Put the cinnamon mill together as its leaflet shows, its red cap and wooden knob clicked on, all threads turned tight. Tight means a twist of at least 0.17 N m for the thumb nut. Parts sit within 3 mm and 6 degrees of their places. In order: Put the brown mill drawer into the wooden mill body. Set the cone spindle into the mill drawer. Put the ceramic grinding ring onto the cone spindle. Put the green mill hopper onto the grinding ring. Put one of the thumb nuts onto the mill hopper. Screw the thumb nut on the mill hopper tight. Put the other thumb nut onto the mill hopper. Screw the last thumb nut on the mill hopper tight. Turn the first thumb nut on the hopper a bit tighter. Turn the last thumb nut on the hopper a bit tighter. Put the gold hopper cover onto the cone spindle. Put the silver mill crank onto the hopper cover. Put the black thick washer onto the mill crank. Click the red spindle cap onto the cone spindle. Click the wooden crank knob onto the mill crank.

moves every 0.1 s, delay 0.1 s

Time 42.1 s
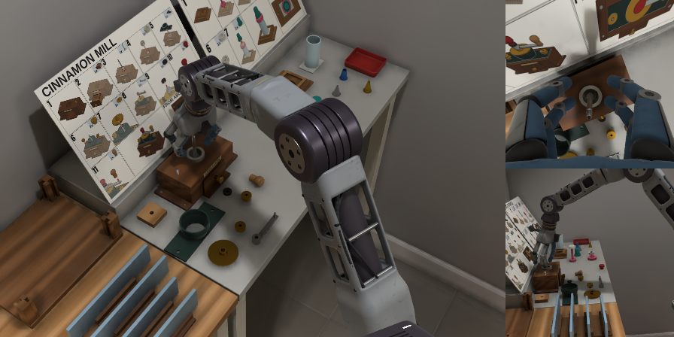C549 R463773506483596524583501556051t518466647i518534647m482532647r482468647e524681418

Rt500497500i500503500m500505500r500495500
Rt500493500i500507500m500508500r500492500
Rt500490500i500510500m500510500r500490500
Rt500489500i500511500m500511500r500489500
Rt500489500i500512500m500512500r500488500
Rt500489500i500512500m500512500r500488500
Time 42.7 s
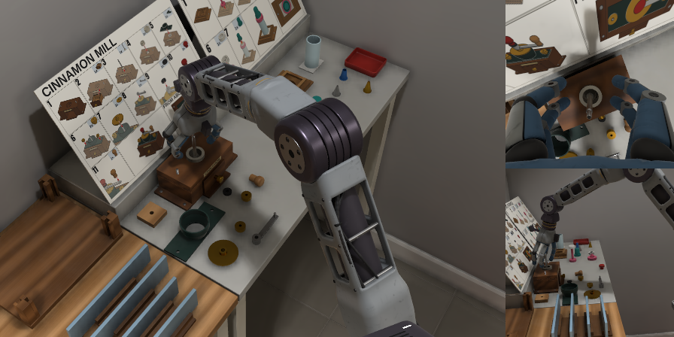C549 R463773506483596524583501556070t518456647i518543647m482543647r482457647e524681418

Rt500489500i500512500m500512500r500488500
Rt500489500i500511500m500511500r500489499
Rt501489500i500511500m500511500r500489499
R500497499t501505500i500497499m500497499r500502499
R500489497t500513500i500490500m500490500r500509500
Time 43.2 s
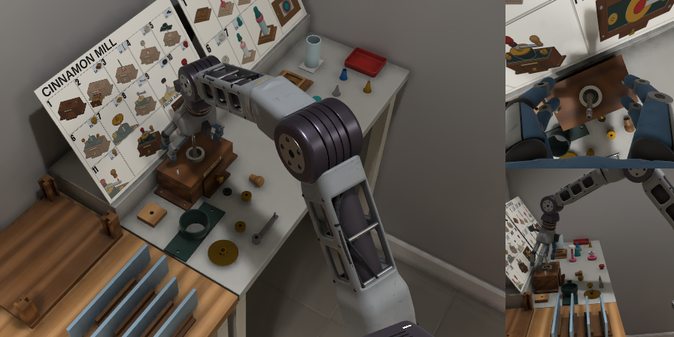C549 R463773506483596524583501556103t518440647i518559647m482559647r482441647e524681418

R501482488501499500500t500515500r500512500
R503485469t500509500i500491500m500491500r500511500
R504493451501498501500t500503500i500496500m500496500r500505500
R505502442502497501500t500501500i500496500m500496500r500505500
R506508439502497501500t500499500i500500499m500499500r500501500
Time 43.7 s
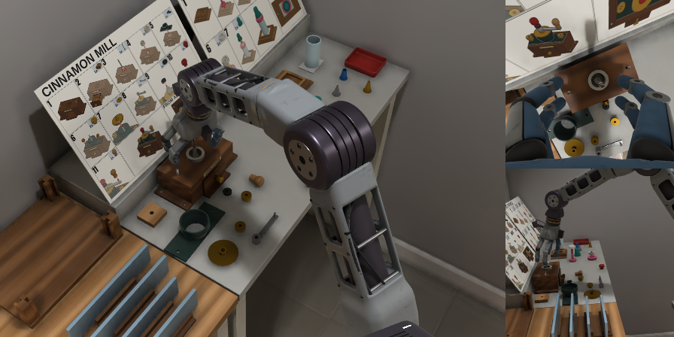C549 R464767495482595525582501558079t519454647i518549647m482549647r482452647e528674408

R506513439501497501500i500490500m500490500r500510500
R506516444501498501500t500498500i500499500m500499500r500502500
R505518453501498501500t500502500i500498500m500499500
R503518465t500506499i500492499m500493499r500506499
R502517479t500500499i500500499m500500499r500498500
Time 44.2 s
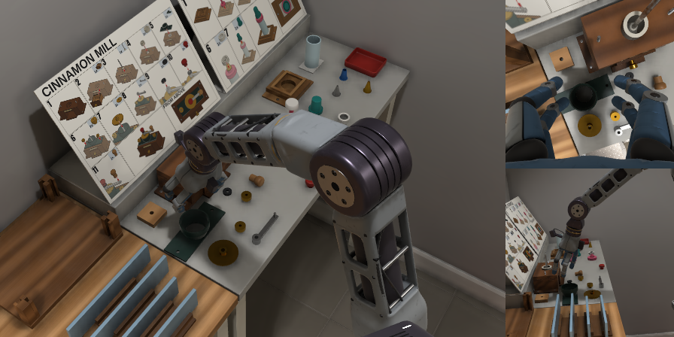C549 R466773468479594527579500561076t519452647i518544647m482544647r482458647e536666390

R501514491t500501500i500502500m500501500
R500509497
Rt500501500
R500500500m500501500
hold
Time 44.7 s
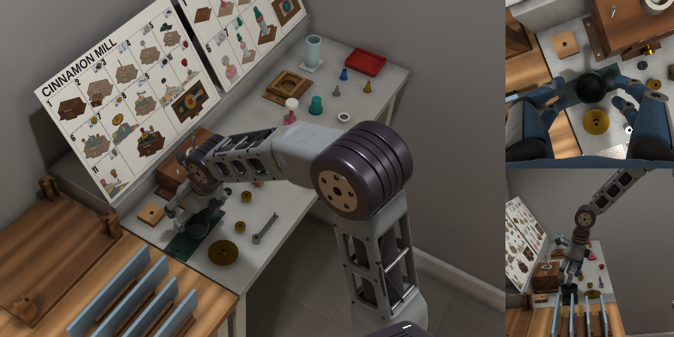C549 R467779460478594527579500562072t519456646i518544646m482544647r482456647e535666389

R500502501
R500510501
R500517500
R500521500
R500520500
R500517500
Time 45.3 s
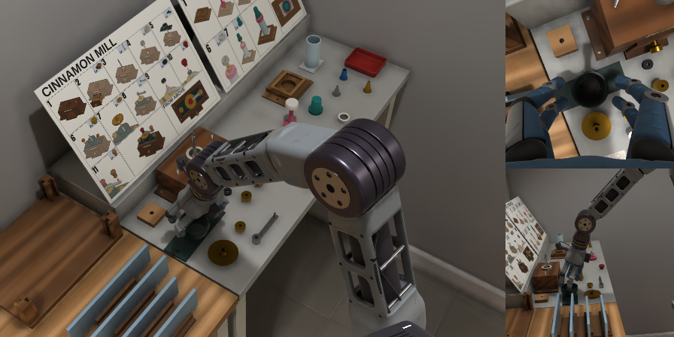C549 R467785460479594527579500562072t519456646i518544646m482544647r482456647e533667392

R501513499
R500507499
R500502500501499500500
hold
R500500500500500500500
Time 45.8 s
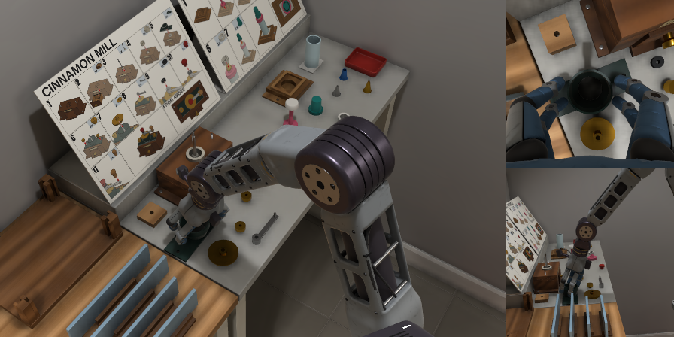C549 R467791460478594527579500561072t519456646i518544646m482544647r482456647e530668394

Rt500503500i500497500m500498500r500502500
Rt500506500i500494500m500494500r500506500
Rt500509500i500491500m500491500r500509500
Rt500506500i500490500m500489500r500511500
Rt500504500i500493500m500494500r500506500
Rt500510498i500485497m500487497r500513497
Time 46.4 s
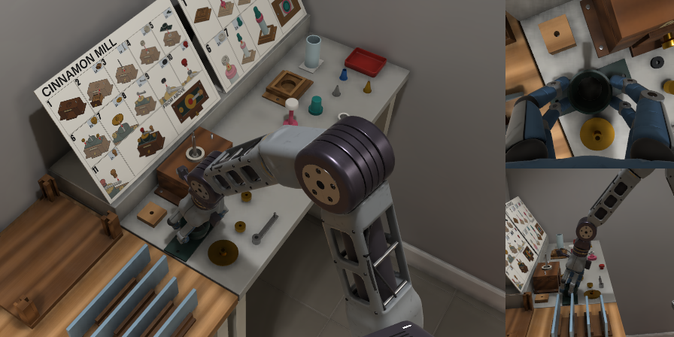C549 R467791460478594527579500562058t519463646i518537647m482537647r482464647e530668394

Rt500518496i500476494m500477494r500523494
Rt500520495i500473493m500475493r500525493
Rt500519496
Rr500523494
hold
hold
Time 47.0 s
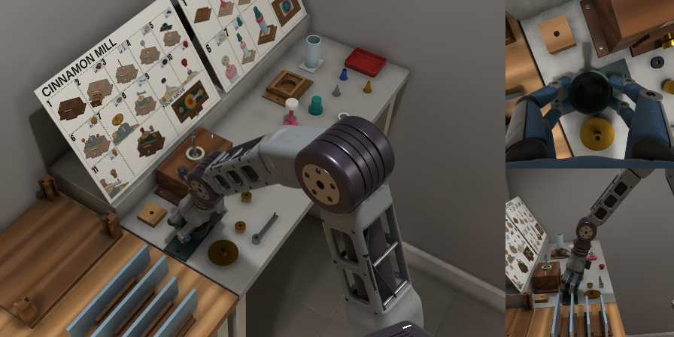C549 R467791460478594527579500562054t519465646i518535646m482534646r482466646e530668394

R500495500
R502489500
R509481497
R517473496
R524462503500501500500
R525455515
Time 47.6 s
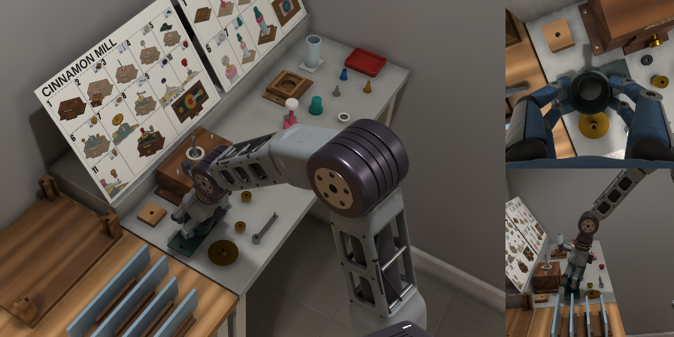C549 R470784459478594527579500562054t519465646i518535646m482534646r482466646e535666389

R519453530500501500500
R510455540500501500500
R502460547500502499500
R496464550
R488469553500501500500
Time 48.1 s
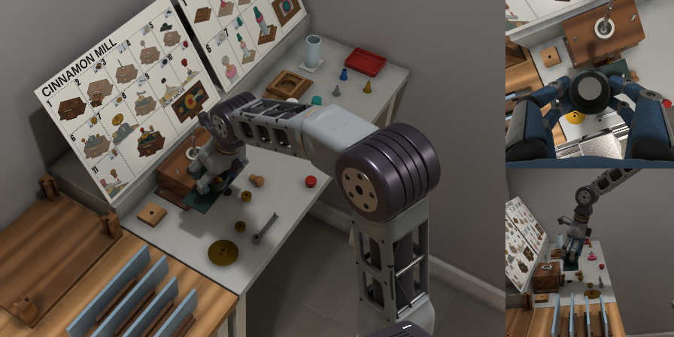C549 R478761474479594527580500560054t519465646i518535646m482534646r482466646e543664388

R482474553500501500500
R475485549
R472496541501501500500
R478512526
R488525512
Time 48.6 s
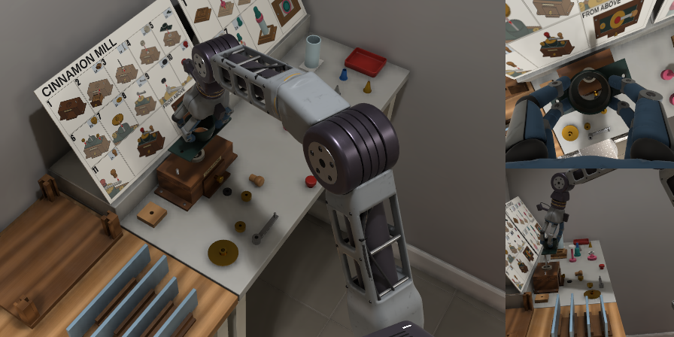C549 R470751498480594527581500559054t519465646i518535646m482534646r482466646e532672406

R496532503
R499533500
R500528499
R500520499
R500509500
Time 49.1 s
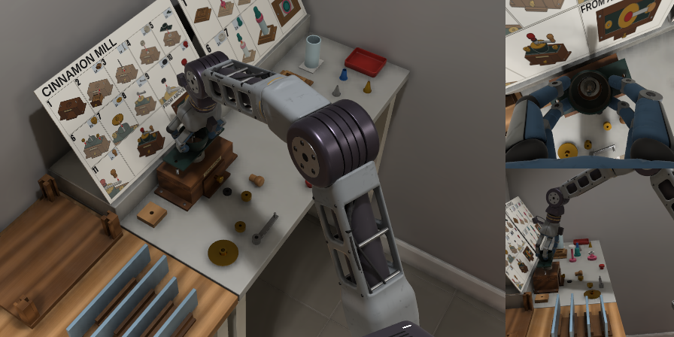C549 R466766503480594528581500559054t519465646i518535646m482534646r482466646e528676411

R500503500
hold
hold
R500502499
R501504499499500499500
R500505500i501474493m501477494r501523494
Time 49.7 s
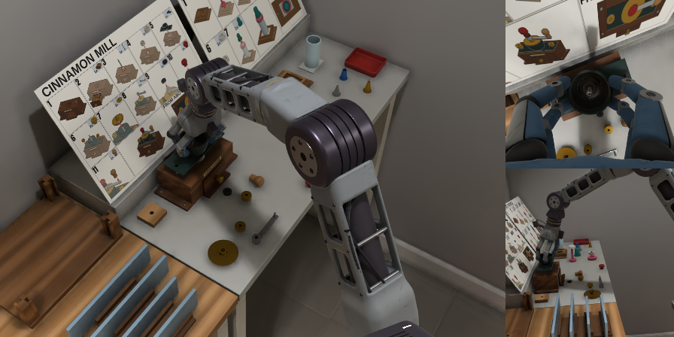C549 R466768503480594528581500559054t519465646i518535646m482534646r482466646e528676412

R500505500
hold
hold
Rt499518496i501474493m501477494r501523494
Ri501474493m501477494r501523494
R500500500i501474493m501477494r501523494
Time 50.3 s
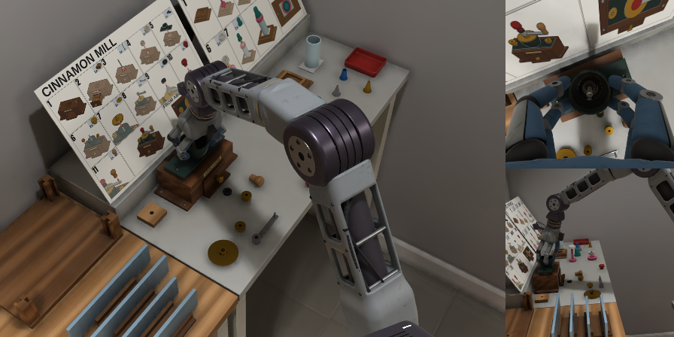C549 R466770502481594527581500559054t519465646i518535646m482534646r482466646e527677413

R500503500i501474493m501476494r501523494
R500506500i501474493m501476494r501523494
R500507500i501474493m501477494r501523494
R500506500500499500500i501474493m501477494r501523494
Ri501474493m501477494r501523494
R500501500i501474493m501477494r501523494
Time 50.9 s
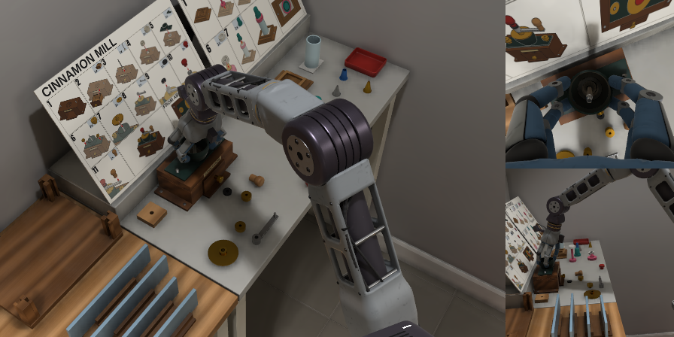C549 R466773503480594527581500559054t519465646i518535646m482534646r482466646e527677413

Ri501474493m501477495r501523495
Ri501474493m501477495r501523495
Rt499513497i501480495m501482496r501517496
Rt500504499i500493499m500494499r500506499
Rt500499500i500501500m500501500r500499500
hold
Rt500499500i500501500m500501500
R500501500r500499500
Rt500497500i500502500m500503500r500497500
Rt500495500i500505500m500506500r500494500
hold
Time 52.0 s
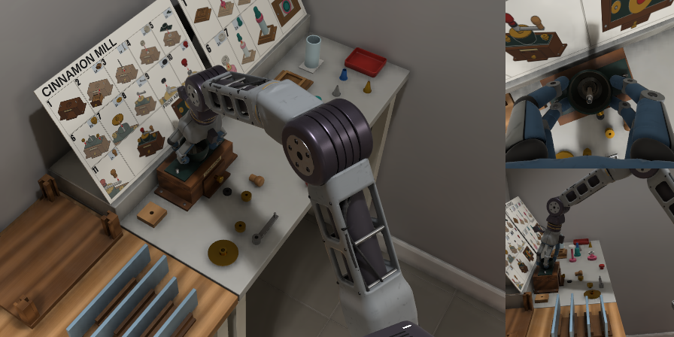C549 R466773503480594527580500559059t519462646i518538646m482537646r482464646e526678414

Rt499498500i500502500m500503500
R500498500
R500490500
R501482498
R508480486499495498500
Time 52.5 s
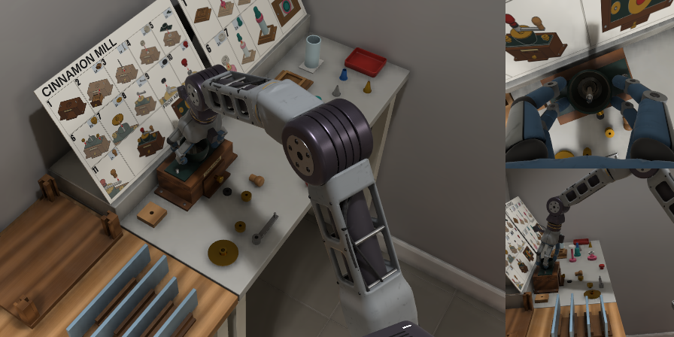C549 R466772503480594527580500559067t518458646i518542646m482541646r482459646e527677413

R516485472498489495500
R523496460496483492500
R525507455495478490500
R526514455494476490500
R525516457493475491500
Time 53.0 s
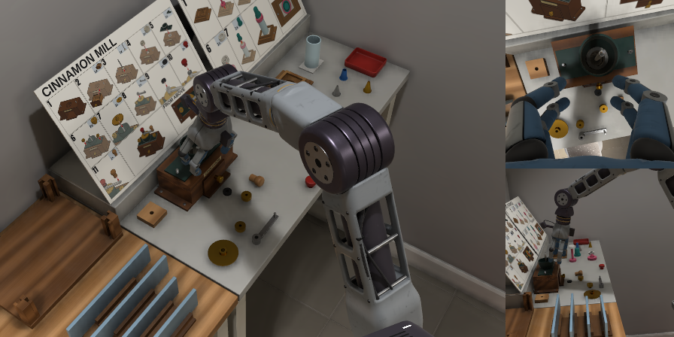C549 R474768487485597519565495576067t518458646i518542646m482541646r482459646e533671404

R524519458493476492500
R522521460493479493500
R519521467494484495500
R515520475496488497500
R509517485498493498500
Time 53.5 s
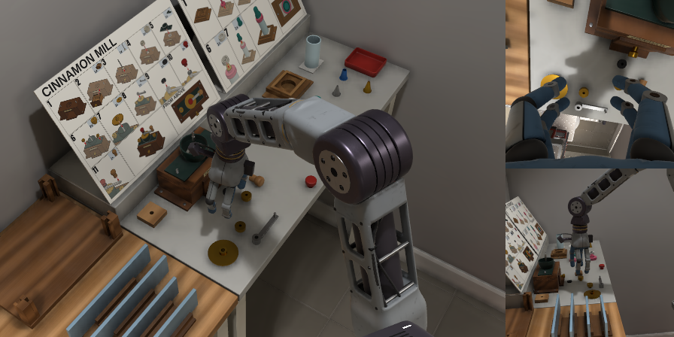C549 R486778466493600504531498595067t518458646i518542646m482541646r482459646e537668397

R504515493499497499500
R501509498
hold
hold
R500503501t500502500i500498500m500498500r500502500
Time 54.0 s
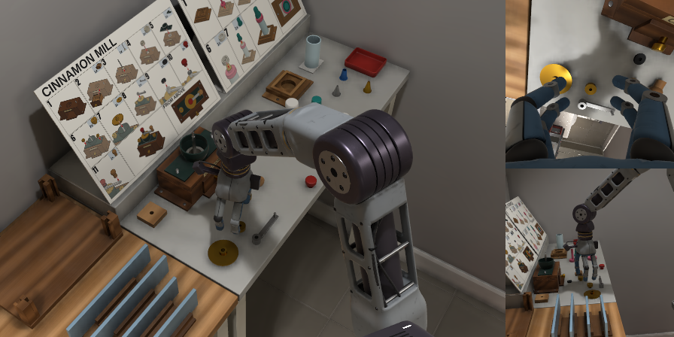C549 R488784462494600502524500597067t518458646i518542646m482541646r482459646e537668397

R500506501t500505500i500495500m500495500r500505500
R500508500t500509500i500491500m500491500r500509500
R500507500t500510500i500489500m500489500r500511500
R499508500t500511500i500489500m500488500r500512500
R500508500t500504500i500494500m500494500r500506500
